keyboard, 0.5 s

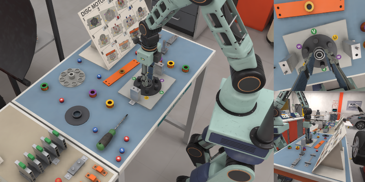R 58 985 957, 0 100 0, 55 0 83, 33. Base. Camera 1039, 1 75 67, 100 -1 0

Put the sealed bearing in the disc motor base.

> f12 x10
